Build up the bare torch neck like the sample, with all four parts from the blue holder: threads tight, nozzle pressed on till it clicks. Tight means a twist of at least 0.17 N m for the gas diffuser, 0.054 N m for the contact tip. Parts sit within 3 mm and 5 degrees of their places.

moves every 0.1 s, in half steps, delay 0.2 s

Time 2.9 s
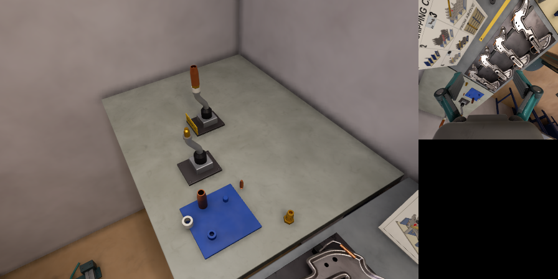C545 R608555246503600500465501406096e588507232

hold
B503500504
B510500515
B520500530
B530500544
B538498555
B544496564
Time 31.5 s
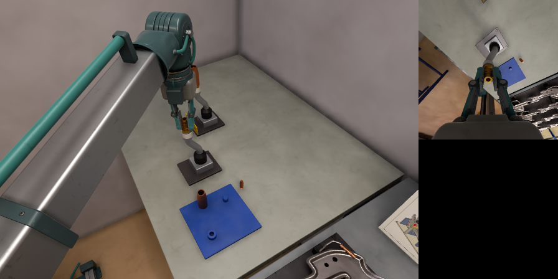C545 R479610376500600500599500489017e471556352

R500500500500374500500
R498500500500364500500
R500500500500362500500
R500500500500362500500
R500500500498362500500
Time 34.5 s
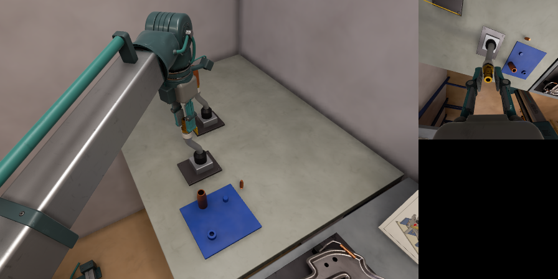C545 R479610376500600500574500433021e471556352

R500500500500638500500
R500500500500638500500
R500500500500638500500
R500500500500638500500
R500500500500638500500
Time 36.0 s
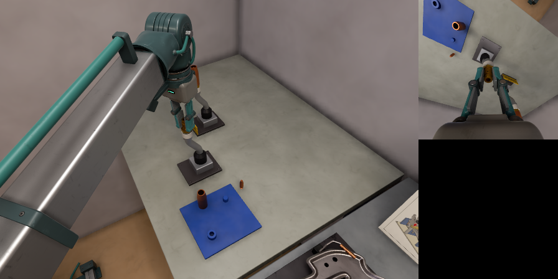C545 R479610375500600500421500561017e471557352

R502500502500638500500
R502500502500638500500
R502500502502638500500
R502500500502638498500
R502500500500640498500
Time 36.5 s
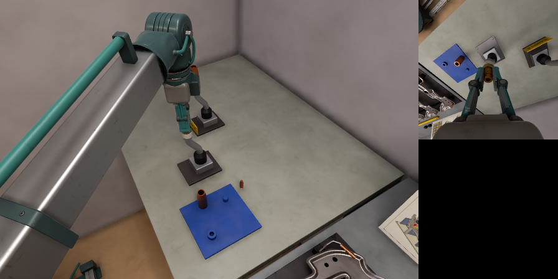C545 R479610376500600500513500599017e471557352

R502500500500640500500
R502500500500638500500
R502500500502638500500
R502500500500630500500
R502500500500592500500
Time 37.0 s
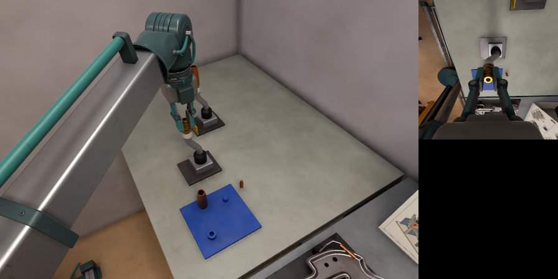C545 R479610376500600500592500539017e471557352

R500500500500548498500
hold
hold
R502500500500500500500
hold
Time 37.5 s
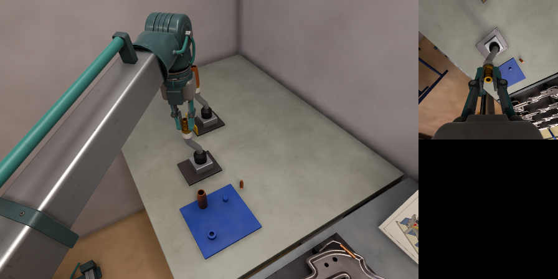C545 R479610376500600500599500488017e471557352

hold
R500500500500454500514
R500500500500408500509
R500500500500374500500
R500500500500364500500
R500500500500362500500
R500500500500362500500
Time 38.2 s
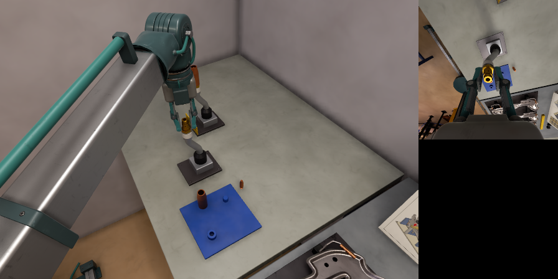C545 R479610376500600500595500531026e471557352

R500500500498362500500
R500500500498362500500
R500500500498362500500
R500500500500362500500
R500500500500362500500
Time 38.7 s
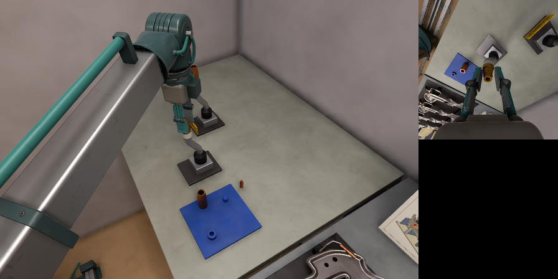C545 R479610376500600500522500598026e471557352

R500500500500362500500
R500500500500362500500
R500500500500362500500
R500500500500362500500
R500500500500362500500
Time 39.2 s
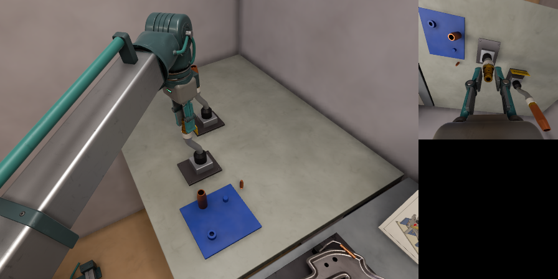C545 R479610376500600500427500568026e471557352

R500500500498362500500
R500500500498362498500
R500500500500362498500
R500500500500362500500
R500500500500362500500
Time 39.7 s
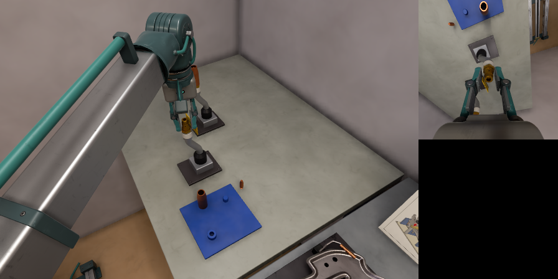C545 R479610376500600500404500471026e471557352

R500500500498362500500
R500500500500362500500
R500500500500362500500
R500500500500362500500
R500500500500362500500
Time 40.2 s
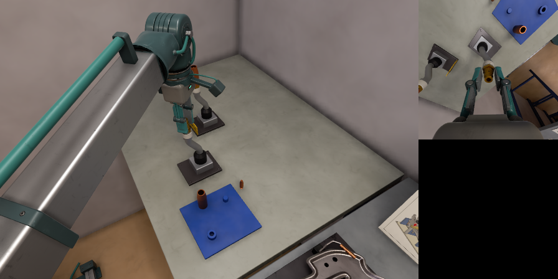C545 R479610376500600500477500403026e471557352

R500500500500362500500
R500500500500376500482
R500500500500454500500
R500500500500542500500
R500500500500608500500
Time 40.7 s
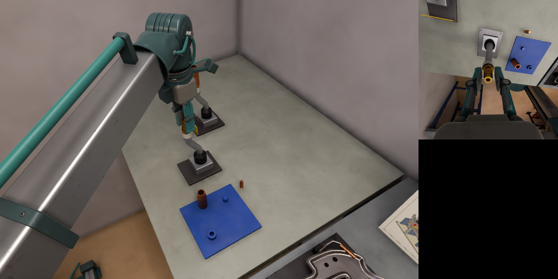C545 R479610376500600500571500430026e471557352

R500500500500632500500
R500500500500638500500
R500500500500638500500
R500500500500638500500
R500500500500638500500
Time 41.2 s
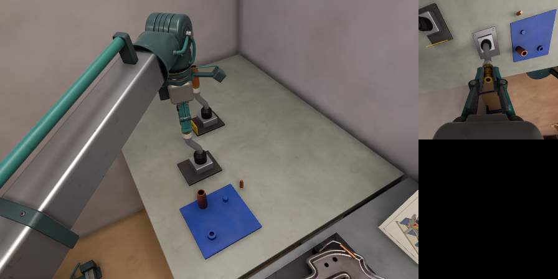C545 R479610376500600500517500401017e471557352

R500500502500638500500
R500500502500638500500
R500500502502638500500
R500500502502638500500
R500500502502638500500
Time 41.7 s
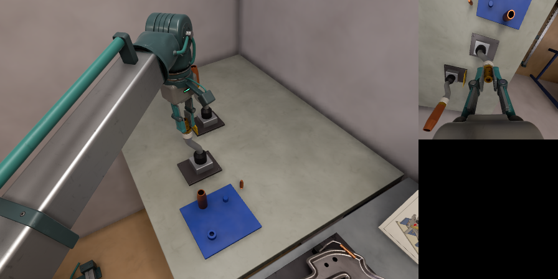C545 R479610375500600500423500436016e471557352

R500502502500638500500
R500502502500638500500
R500502502500638500500
R502502502502638500500
R502502502502638500500
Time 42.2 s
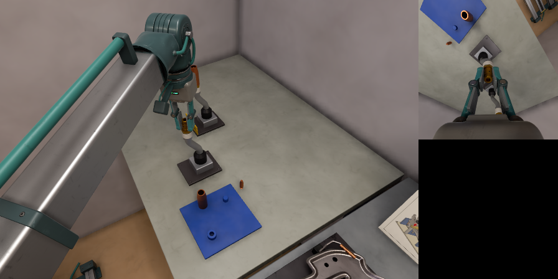C545 R479610375500600500406500534016e471557352

R502502502500638500500
R502502502500638500500
R502502502500638500500
R502502502500638498500
R502502502500638498500
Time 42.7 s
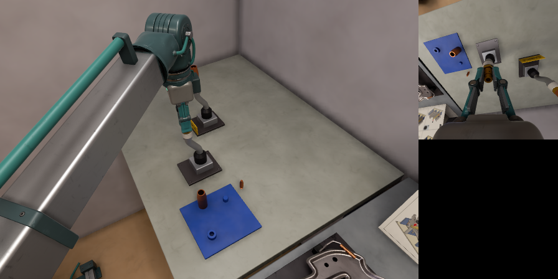C545 R479610375500600500481500598016e471557352

R502502500500640498500
R502502500502640500500
R502502500502638500500
R502502500502638500500
R502502500500630500500
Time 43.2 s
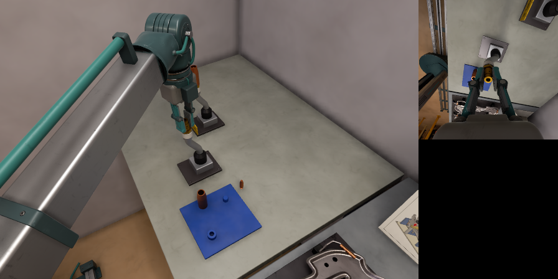C545 R479610376500600500576500565016e471557353

R502502500500592500500
R502500500500548500500
hold
hold
hold
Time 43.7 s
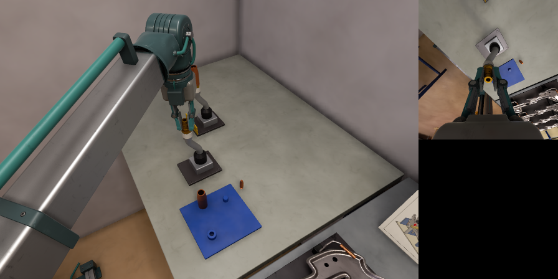C545 R479611376500600500600500490016e471557352

R500500500500454498515
R500500500500406498510
R500500500500372500500
R500502500498364500500
R500500500498364500500
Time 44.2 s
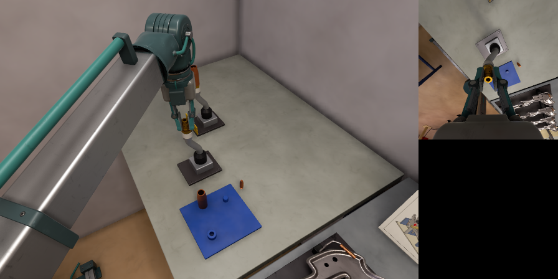C545 R479610376501600500599499511020e471557352

R500500500500362500500
R500500500500362500500
R500500500500362500500
R500500500500362500500
R500500500500362500500
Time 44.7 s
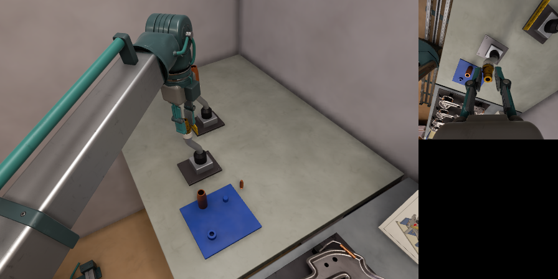C545 R479611376500600500541500591027e471557352

R500500500498362500500
R500500500498362500500
R500500500500362500500
R500500500500362500500
R500500500500362500500
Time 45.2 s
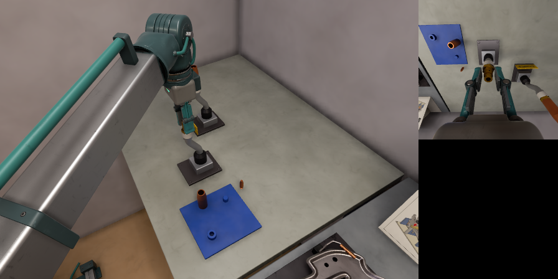C545 R479611376500600500442500582027e471557352

R500500500500362500500
R500500500500362500500
R500500500500362500500
R500500500500362498500
R500500500500362498500
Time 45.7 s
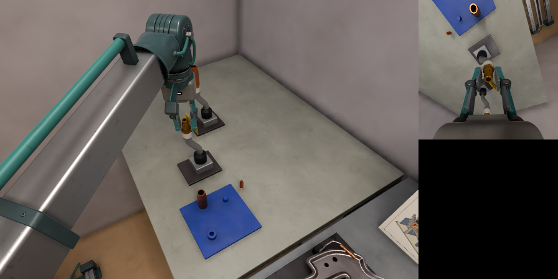C545 R479611376500600500400500491027e471557352

R500500500500362500500
R500500500498378500482
R500500500500452500500
R500500500500536500500
R500500500500598500500
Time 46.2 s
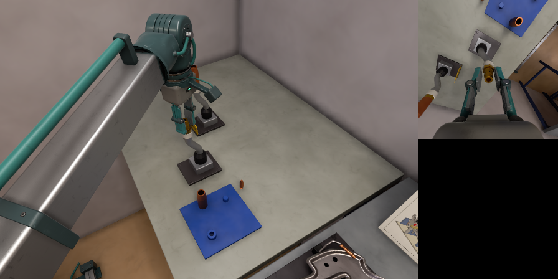C545 R479611376500600500456500410027e471557352

R500500502500622500500
R500500502500628500500
R500500502500628500500
R500500502502630500500
R500500502502630500500
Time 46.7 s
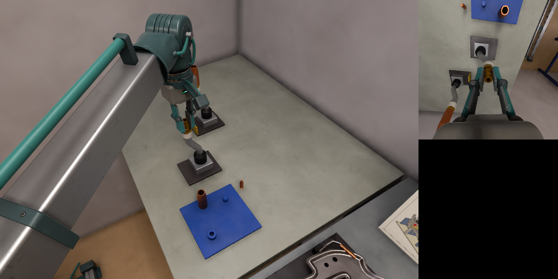C545 R479611375500600500415500448017e471557352

R500500502502630500500
R500500502500628500500
R502500502500628500500
R502500502500628500500
R502500502502628500500
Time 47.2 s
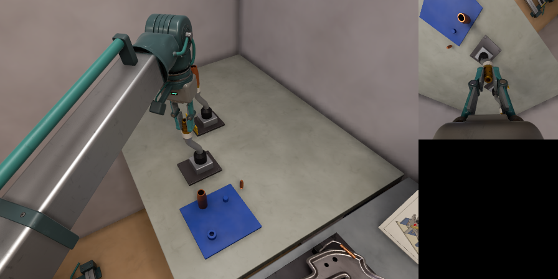C545 R479611375500600500409500541017e471557352

R502500502502628500500
R502500502500628498500
R502500502500630500500
R502500502500630500500
R502500500502628500500
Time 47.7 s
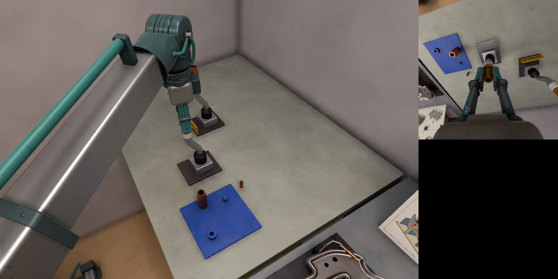C545 R479611375500600500481500598017e471557352

R500500500500616500500
R500500502500604500500
R498502502500594500500
R500502502500586500500
R500502502502560500500
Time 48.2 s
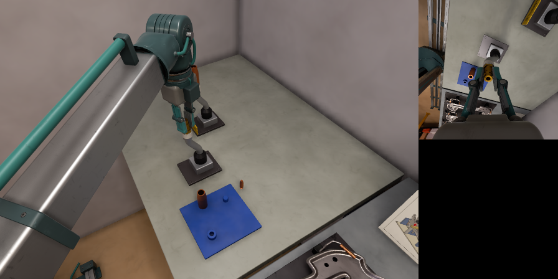C545 R479611375500600500566500575017e471557352

hold
R500500500500510498500
hold
hold
R502500500500540500500
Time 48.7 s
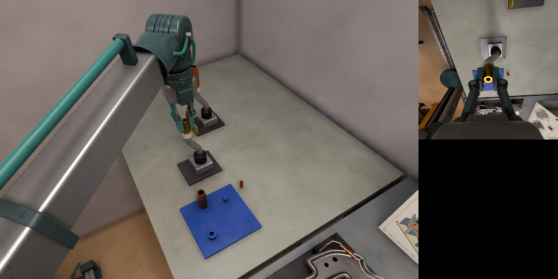C545 R479611376500600500590500544017e471557352

R502500500500574500500
R502502500500570500500
R500502502502540500500
hold
hold
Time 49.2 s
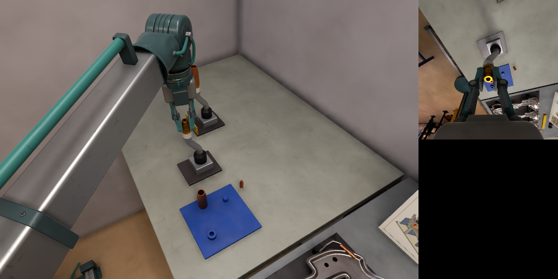C545 R479611375500600500599500515017e471557352

hold
R500502502500522500500
R500502502500542500500
R502502500500540500500
hold
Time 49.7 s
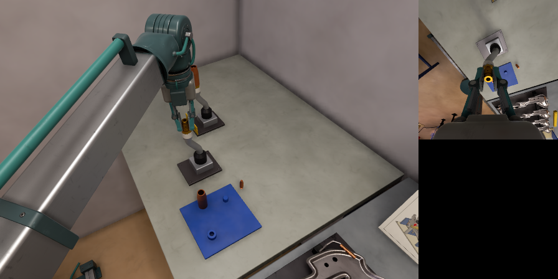C545 R479611376500600500600500506017e471557352

hold
hold
R500500500
R500500500500500500517
hold
hold
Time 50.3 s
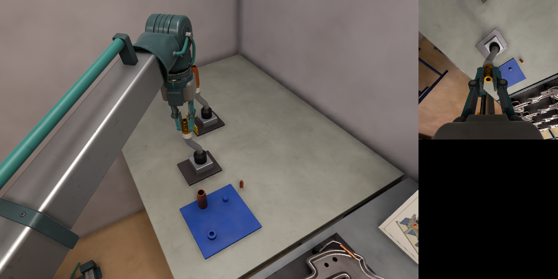C545 R479611376500600500599500489017e471557352

hold
hold
hold
R500500500500496500500
R500500500500474500500
R500502500500452500500
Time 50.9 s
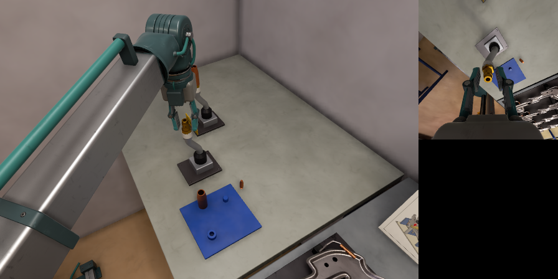C545 R479611376500600500599500489034e471557352

R500508500500454500500
R500514500
R500514500
hold
hold
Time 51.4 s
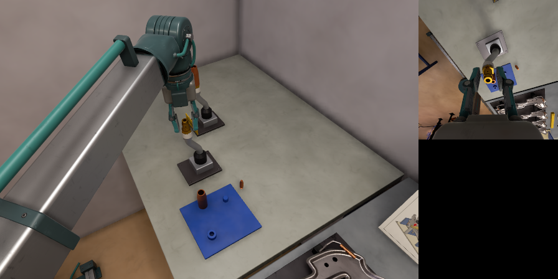C545 R479612376500600500599500512034e471558352

R500500500500500500478
hold
hold
hold
hold
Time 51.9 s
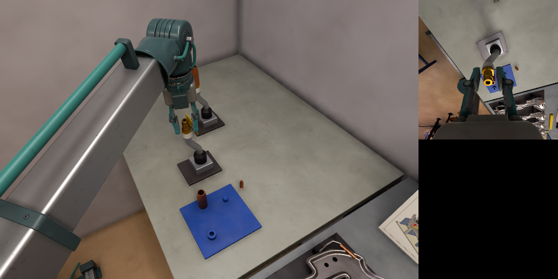C545 R479613376500600500599500513030e471559352

hold
R500500500500502500500
R500500500500508500500
R500500500500516500500
hold
hold
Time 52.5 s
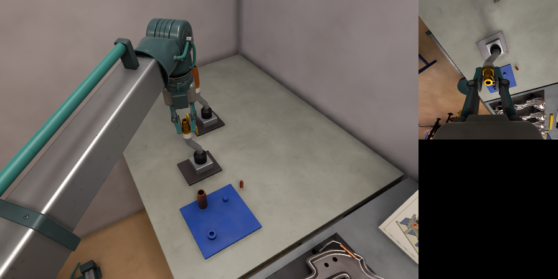C545 R479613376500600500599500513022e471559352

hold
hold
R502500500500504500515
R502500500500504500511
hold
hold
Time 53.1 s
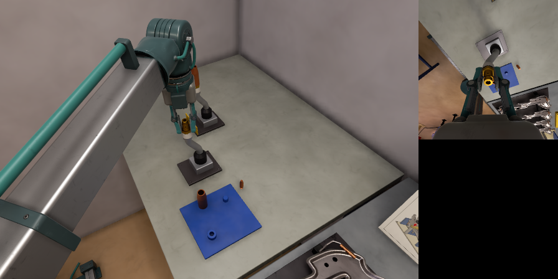C545 R479613376500600500600500507022e471559352

hold
hold
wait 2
R500474500500496500500
R502448498500484500500
R519432492500446500500
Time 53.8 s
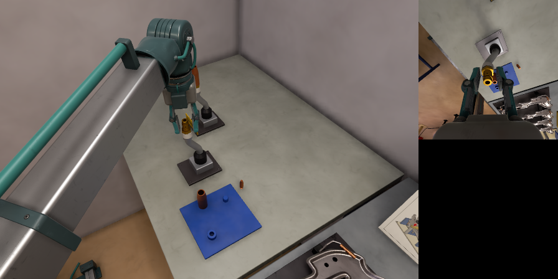C545 R479613376500600500600500506033e471559352

R538434481500408500503
R561462470498380500503
R574490463498368500503
R580518460500364500495
R578536462500364500500
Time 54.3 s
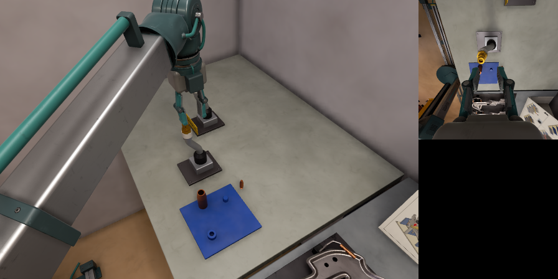C545 R486601372500600500582500558037e476549350

R572552465500364500500
R565562468500364498500
R559570471500364498500
R551574474500364500500
R546578478498364500500
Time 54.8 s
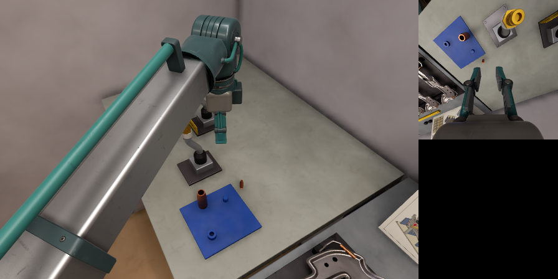C545 R502611364500600500493500600031e490556342

R540582481498366500503
R531584486500366498500
R525588487500366500497
R517586490500370500500
R513582492500382500500
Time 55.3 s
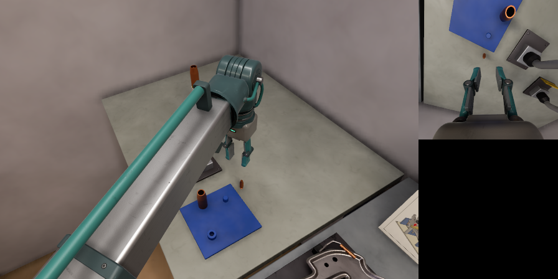C545 R511628360500600500411500546033e499571338

R508564497500420500500
R502546498
R500526500
hold
hold
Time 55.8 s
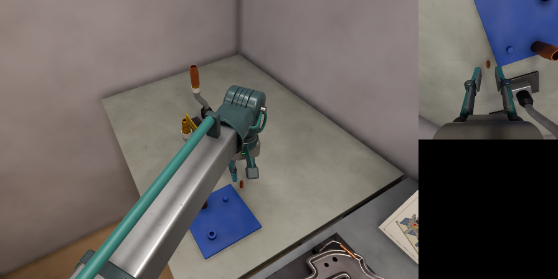C545 R514643359500600500401500483028e502586337

R500502500
hold
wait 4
R500512500
R500526498500498500500
R500534498
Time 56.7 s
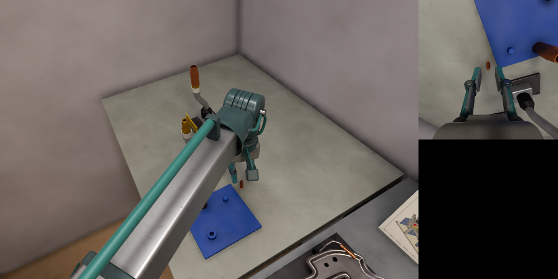C545 R514644359500600500401500483028e502587337

R500534498
R500526500
R500520500
hold
hold
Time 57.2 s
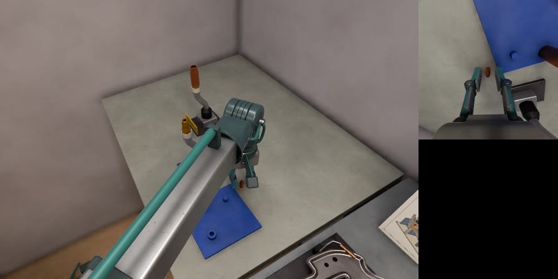C545 R514651358500600500402500482028e501593337

hold
R500500500500500500472
hold
hold
hold
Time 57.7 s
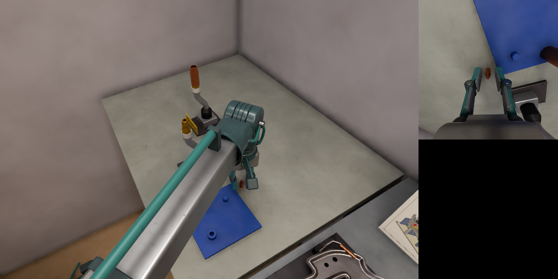C545 R514652358500600500402500482026e501594337

hold
hold
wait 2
R500478500500496500500
R498452500500484500500
R496420502500454500500
